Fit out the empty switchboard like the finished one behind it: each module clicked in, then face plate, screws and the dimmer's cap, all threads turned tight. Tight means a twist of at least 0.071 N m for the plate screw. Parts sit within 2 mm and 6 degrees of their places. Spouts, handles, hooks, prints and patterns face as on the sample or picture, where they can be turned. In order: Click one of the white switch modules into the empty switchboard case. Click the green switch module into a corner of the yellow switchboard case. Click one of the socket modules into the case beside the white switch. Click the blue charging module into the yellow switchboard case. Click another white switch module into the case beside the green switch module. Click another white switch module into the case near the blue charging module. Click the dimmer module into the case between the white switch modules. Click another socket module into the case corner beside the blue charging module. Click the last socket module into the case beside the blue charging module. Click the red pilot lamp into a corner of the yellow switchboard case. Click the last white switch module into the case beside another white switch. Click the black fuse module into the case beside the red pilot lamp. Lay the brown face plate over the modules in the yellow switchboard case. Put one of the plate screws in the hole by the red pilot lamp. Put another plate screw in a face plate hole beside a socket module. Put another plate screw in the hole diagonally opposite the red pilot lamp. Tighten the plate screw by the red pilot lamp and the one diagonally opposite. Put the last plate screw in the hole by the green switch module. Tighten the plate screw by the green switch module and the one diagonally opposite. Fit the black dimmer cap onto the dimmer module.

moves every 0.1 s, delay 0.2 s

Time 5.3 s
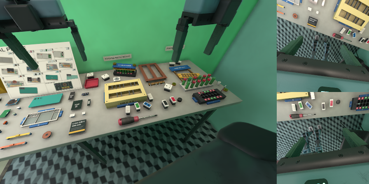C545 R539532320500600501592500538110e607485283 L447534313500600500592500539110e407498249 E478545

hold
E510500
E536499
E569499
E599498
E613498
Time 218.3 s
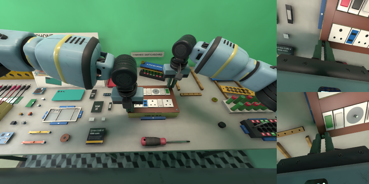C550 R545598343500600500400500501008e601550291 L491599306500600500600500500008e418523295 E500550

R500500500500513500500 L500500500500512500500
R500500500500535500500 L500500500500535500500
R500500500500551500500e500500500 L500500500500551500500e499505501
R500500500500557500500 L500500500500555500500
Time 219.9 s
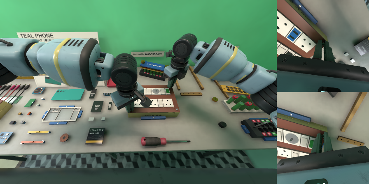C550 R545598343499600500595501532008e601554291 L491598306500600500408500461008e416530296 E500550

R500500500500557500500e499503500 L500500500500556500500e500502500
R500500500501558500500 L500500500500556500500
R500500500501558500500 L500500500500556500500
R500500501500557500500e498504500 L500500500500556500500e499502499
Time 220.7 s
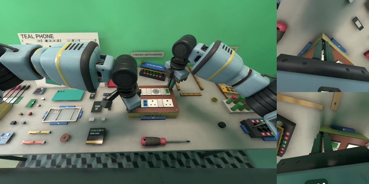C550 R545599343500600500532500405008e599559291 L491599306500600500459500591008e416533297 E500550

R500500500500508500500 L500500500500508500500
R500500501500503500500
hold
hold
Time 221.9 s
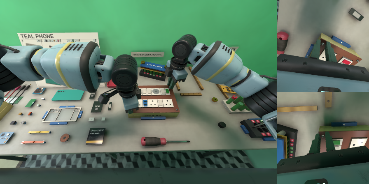C550 R545598343500600500527500404016e599559291 L491598306500600500464500593016e416533297 E500550

R500501499500447500500 L500501500500449500500
R500499500500444500500e503492500 L500499501500446500500e501496500
R500499500499444500500 L500499500500445500500
R500500500499444500500 L500500499500446500500
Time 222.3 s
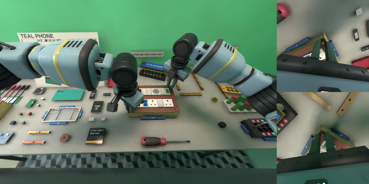C550 R545597343500600501584501446016e600556291 L491597306500600500412500547016e416531296 E500550

R500501500500444500500 L500501499500445500500e502497500
R500500500500444500500 L500500500500445500500
R500500500500444500500e500495501 L500500500500446500500e502494499
R500499500500444500500 L500500500500445500500
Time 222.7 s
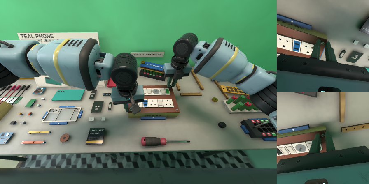C550 R545597343499600500597501526016e601555291 L491597306500600500405500468016e416530296 E500550

R500500500500444500500 L500500500500445500500
R500501500500444499500e500495501 L500500500500446500500e502495500
R500500500500444499500 L500500500500445500500
R501499500499444500500 L500500500500445501500e501492499
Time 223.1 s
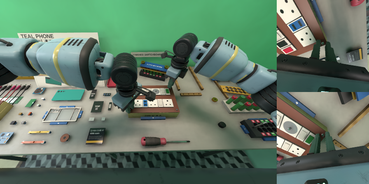C550 R545597343500600500546500589016e601553291 L491597306500600500459500409016e416528296 E500550

R501500500499444500500e501495500 L500500500500445500500
R500500500500444500500 L500499500500446500500
R500499500500444500500 L500499500500446500500
R500502499500444500500 L500501500500445500500
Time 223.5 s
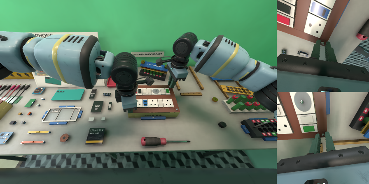C550 R545597343500600499465500594016e601551291 L491597306500600500538500408016e417525296 E500550

R500500500500444500500 L500500500500445500500e503493499
R500500500500444500500 L500500500500445500500
R500501500500451500500e501495500 L500501500500452500500
R500505500500464500500 L500504500500465500500
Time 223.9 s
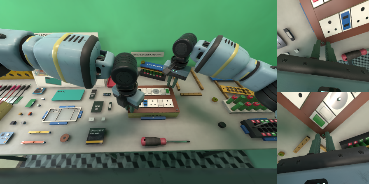C550 R545597343500600500407501536016e601550291 L491597306500600500594500465016e418523295 E500550

R500504500500478500500 L500504500500479500500
L500503500500491500500
R500500500500498500500
hold
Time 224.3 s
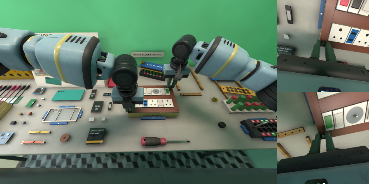C550 R545598343501600500400501500016e601550291 L491599306500600500600500500016e418523295 E500550

hold
R500500500500501500484 L500500500500500500485
hold
R500500500500500500500
hold
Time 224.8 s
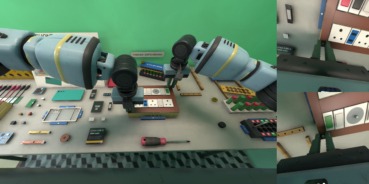C550 R545598343500600500400500501009e601550291 L491599306500600500600500500008e418523295 E500550

R500500501500513500500 L500500500500513500500
R500500501500536500500 L500500500500535500500e498501500
R500500501500552500500 L500500500500550500500
R500500500500557500500 L500500500500555500500
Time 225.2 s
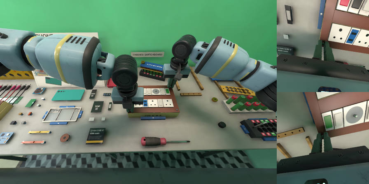C550 R545599343500600500401500515007e601550291 L491599306500600500599500485008e418523296 E500550

R501500500500558500500e500502500 L500500500499556500500e499505501
R501500500500557500500 L500500500499556500500
R501500500501557500500 L500500500500556500500
R500500500501558500500 L500500500500556500500e498505501
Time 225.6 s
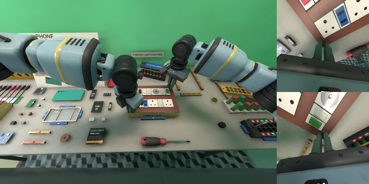C550 R545599343500600499445501584007e601552291 L491599306500600500557500418008e417526296 E500550

R500500500500558500500 L500500500500556500500
R500500500500557500500e500502500 L500500500500556500500e499503500
R500500500500557500500 L500500500500556500500
R500500500500557500500 L500500500500556500500e499502501
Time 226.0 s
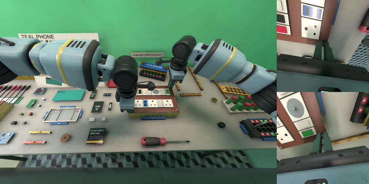C550 R545599343500600500528500596007e601554291 L491600306500600500477500403008e417529296 E500550

R500500500500558500500e499504500 L500500500500557500500
R500500500500558500500 L500500500500556500500
R500500500500557500500 L500500500499556500500
R500500500500557500500e500503499 L500500500499556500500e499505500
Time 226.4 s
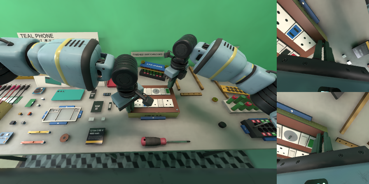C550 R545599343499600500591501542007e600555291 L491599306500600500412500452008e416529296 E500550

R500500500501557500500 L500500500500556500500
R499500500501558500500 L500500500500556500500e498502500
R499500500500558500500 L500500500500556500500
R499500500500557500500e499504500 L500500500500556500500e499503499
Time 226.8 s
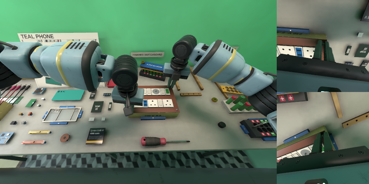C550 R545599343500600500591500459007e600557291 L491599306500600500406500533008e416532297 E500550

R499500500500549501500 L500500500500549500500
R499500500501536501500 L500500500500536500500
R499500500501524500500 L500500500500523500500
R499500500500515500500 L500500500500515500500e500499500
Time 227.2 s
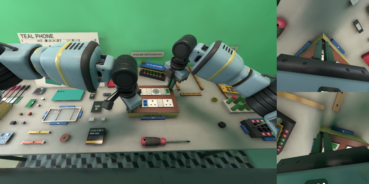C550 R546599343500600500536500407007e599559291 L491599306500600500454499589008e416533297 E500550

R499500500500508501500 L500500500500509500500
R499500500500503501500
hold
hold
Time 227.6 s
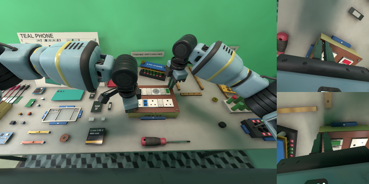C550 R546598343500600500517500401007e599559291 L491598306500600501473499596008e416532296 E500550

R499500501500500500510 L500500500500500500510
R499500501500500500508 L500500500500500500508
hold
R500500500
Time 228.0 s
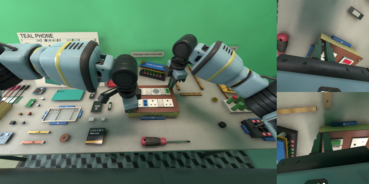C550 R545598343500600500516500401015e599559291 L491598306500600501473499596016e416532296 E500550

R500498500500494500500 L500499500500494500500
R501496500500485500500e502493500 L500496500500485500500
R501495500500472500500 L499495500500472500500
R500497500500457500500 L499497500500458500500e499494499
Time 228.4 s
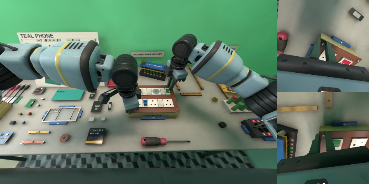C550 R545598343500600501526500404015e599558291 L491598306500600500463500593016e416532296 E500550

R500500499500447500500 L500500500500449500500
R500500500500444500500 L501500500500446500500
R500500500499444500500 L500500500500445500500e502497500
R500500500499444500500e501493501 L500500500500445500500
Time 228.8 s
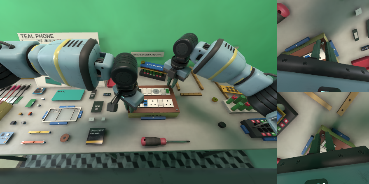C550 R545597343499600501584501446015e600557291 L491597306500600500412500547016e416531296 E500550

R500500499500444500500 L500499500500446500500
R500499500501444500500 L500499500500446500500e501494500
R500501499500444499500 L500501500500445500500
R500500500500444500500 L500500500500445500500
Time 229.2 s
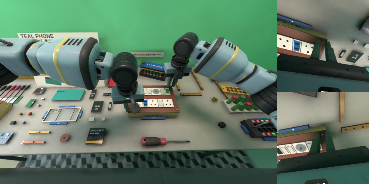C550 R545597343499600500597501526015e601554291 L491597306500600500405500468016e416528296 E500550

R500500500499444500500e499496501 L500500500500446500500e502495500
R501500500500444500500 L500500500500445501500
R500500500500444500500 L500500500500445501500
R500501500500444499500e500494501 L500500499500446500500e501494499
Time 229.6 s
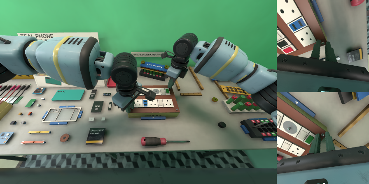C550 R545597343499600500545501589015e601553291 L491597306500600500459500409016e417527296 E500550

R500500501500444500500 L500500500500445500500
R500499500500444500500 L500500500500445500500e501494499
R501500500500444500500 L500500500500445500500
R500500500500444500500 L500500500500446500500e503493499
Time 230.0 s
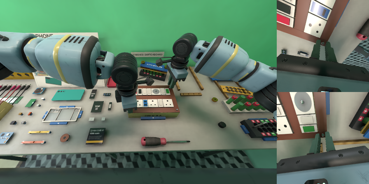C550 R545597343500600499465500594015e601551291 L491597306500600500538500408016e417524296 E500550

R500500500500444500500 L500500500500446500500
R500500500500444500500 L500500500500445500500e501491498
R500502500500451500500e501497500 L500502500500452500500
R500504500500464500500 L499504500500465501500
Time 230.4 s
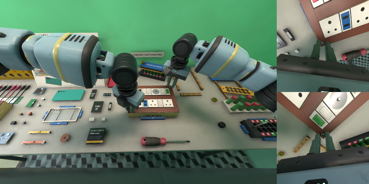C550 R545597343500600500407500536015e601550291 L491597306501600500594499465016e418521295 E500550

R500504500500479500500 L500504500500479500500
R500504500500491500500 L500503500500491500500
hold
L500500500
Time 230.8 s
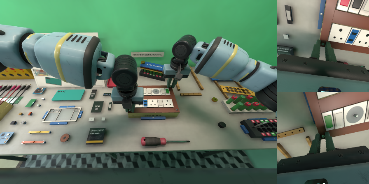C550 R545599343500600500400500500015e601550291 L491599306500600500600500500016e419521295 E500550

hold
R500500500500500500485 L500500500500500500485
hold
hold
hold
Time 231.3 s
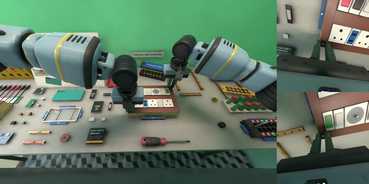C550 R545599343500600500400500500008e601550291 L491599306500600500600500500008e419521295 E500550

R501500500500513499500 L500500500500513500500
R501500500500536500500 L500500500500535500500
R501500500500552500500e500502500 L500500500500550500500
R501500500500557500500 L500500500500555500500e498506501
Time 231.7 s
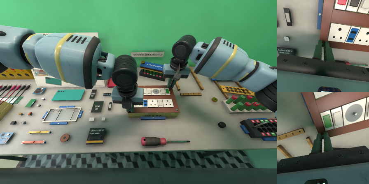C550 R545599343500600500403500524007e601551291 L491599306500600500597500476008e418522295 E500550

R500500500500557500500 L499500500500556500500
R500500500500557500500 L499500500500556500500e499506501
R500500500500557500500 L500500500500555500500
R500500500500558500500e499502500 L500500500500555500500e499504500
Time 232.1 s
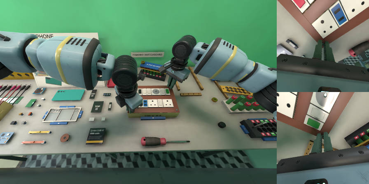C550 R545600343500600500454500589007e601553291 L491600306500600500548500412008e417526296 E500550

R500500500500558500500 L500500500500556500500
R500500500500558500500 L500500500500556500500
R500500500500557500500 L499500500500556500500e499504501
R500500500500557500500e500504501 L499500500500556500500
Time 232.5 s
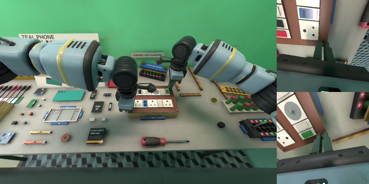C550 R545600343500600500538500592007e601555291 L491600306500600500467500405008e417529296 E500550

R500500500500558500500 L500500500500556500500
R500500501500558500500 L500500500500556500500e500502501
R500500501500557500500e499503499 L500500500500555500500
R500500501501558500500 L500500500500556500500
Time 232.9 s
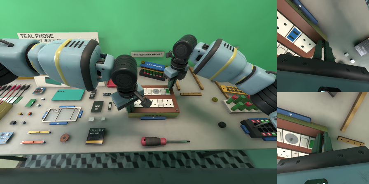C550 R546598343500600500595500532007e601555291 L491599306500600500408500461008e416529296 E500550

R500500501501558500500 L500500500500556500500
R500500501501558500500e499504500 L500500500500556500500
R500500501501558500500 L500500500500556500500
R500500501501557500500 L500500500500556500500e499501500
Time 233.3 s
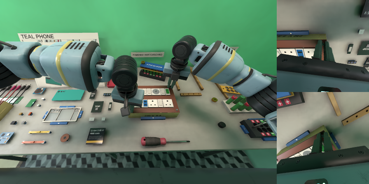C550 R545599343500600500586500449007e600558291 L491599306500600500409500541008e416531296 E500550

R500500501501550500500 L500500500500549500500
R500500501501537500500 L500500500500536500500
R500500501501524500500 L500500500500524500500
R500500501501515500500 L500500500500515500500
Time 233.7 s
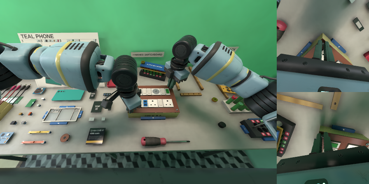C550 R545599343500600500532500405007e599560291 L491599306500600500457500590008e416532296 E500550

R500500501501509500500 L500500500500509500500
hold
hold
R500500501501499500510 L500500500500500500510
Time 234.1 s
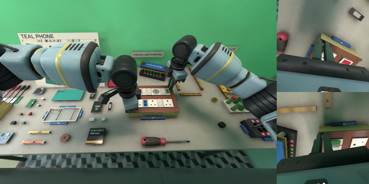C550 R545599343500600500516500401007e599561291 L491599306500600500471500596008e416533297 E500550

R500500501501499500508 L500500500500500500508
hold
hold
R500500499500498500500 L500500500500498500500
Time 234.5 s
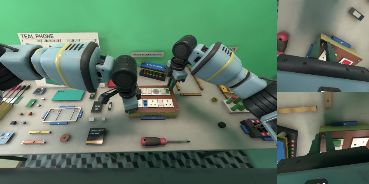C550 R545599343500600501517501401015e599561291 L491599306500600500471500596016e416533296 E500550

R500497499500490500500e502494501 L500497500500490500500
R500494499500480500500 L500494500500479500500e500491499
R500495500500464500500 L500495500500465500500
R500499500500451500500 L500498500500453500500
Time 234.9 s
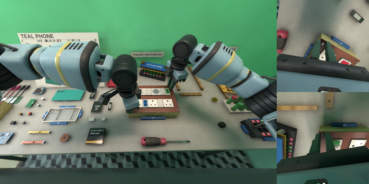C550 R545597343500600501532501405015e600558291 L491598306500600500456500590016e416531296 E500550

R500501500500446499500 L500500500500447500500e502498500
R500500500500444499500 L500500500500446501500
R500499500500444500500 L500500499500446501500e502493500
R500500500499444500500e502493500 L500500500500445500500
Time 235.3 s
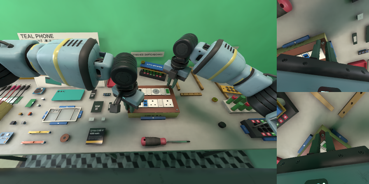C550 R545597343500600501589501455015e600557291 L491597306500600500407500536016e416530296 E500550

R500500500499444500500 L500500500500446500500
R500499500500444500500 L500500500500446500500
R500501499500444500500 L500501500500445500500e502497500
R500500500500444500500 L500500500500446500500
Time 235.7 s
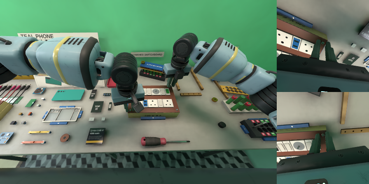C550 R545597343499600500593501536015e601555291 L491597306500600500410500457016e416528296 E500550

R500500500500444500500 L500500500500446500500e502493499
R500501500500444499500e501495501 L500500500500446500500
R501500500500444499500 L500499500500446501500
R501499500500444500500 L500499500500445501500
